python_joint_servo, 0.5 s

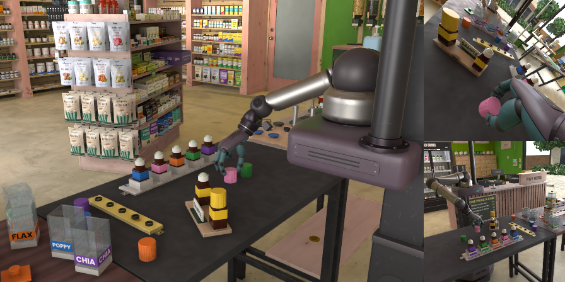R joints 74 93 65 95 -63 39 -58, 495 -104 71, 0 -1 -100, 50 86 -1, 36, tips 15 23 124, 24 73 125, 7 73 125, -10 41 59, -21 40 53. Torso joints 832. Base. Camera -285 916 582, 62 -73 -30, -76 -65 0
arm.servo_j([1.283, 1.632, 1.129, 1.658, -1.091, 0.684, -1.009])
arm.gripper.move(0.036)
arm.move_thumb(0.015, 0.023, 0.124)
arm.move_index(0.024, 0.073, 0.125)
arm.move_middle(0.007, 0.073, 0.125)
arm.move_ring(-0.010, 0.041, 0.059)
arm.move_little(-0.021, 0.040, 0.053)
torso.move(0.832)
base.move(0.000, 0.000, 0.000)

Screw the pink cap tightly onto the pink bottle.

arm.servo_j([0.928, 1.151, 0.764, 1.858, -1.251, 0.104, -0.030])
arm.gripper.move(0.021)
arm.move_thumb(0.015, 0.032, 0.122)
arm.move_index(0.024, 0.069, 0.124)
arm.move_middle(0.007, 0.068, 0.124)
arm.move_ring(-0.010, 0.041, 0.057)
arm.move_little(-0.021, 0.041, 0.051)
